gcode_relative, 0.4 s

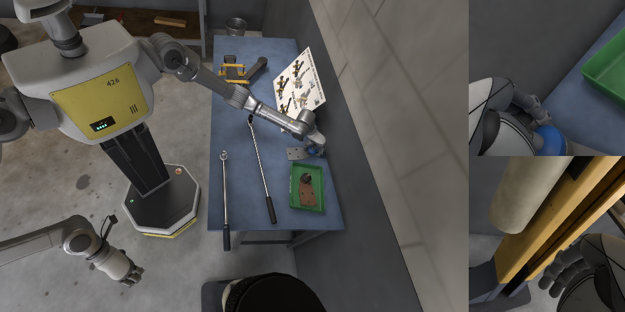R 486 -225 146, 0 0 -100, 99 17 0, 43, tips 14 21 134, 25 81 135, 7 80 136, -11 81 131. L 545 739 24, 0 0 -100, -85 -53 0, 44, tips 14 -20 134, 26 -80 136, 7 -80 136, -11 -44 71. Base. Camera 713 -31 1025, -35 36 -87, 63 77 7

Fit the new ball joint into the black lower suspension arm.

T1 G91 G1 X0.0 Y0.0 Z0.0 A0.0 B0.0 C0.0 S43.2
T2 G91 G1 X0.0 Y0.0 Z0.0 A0.0 B0.0 C0.0 S25.4
T2 M100 (thumb) 3.4 -33.5 -11.9
T2 M100 (index) -2.1 15.7 -5.2
T2 M100 (middle) -1.9 18.6 -6.0
T2 M100 (ring) 0.0 0.0 -3.1
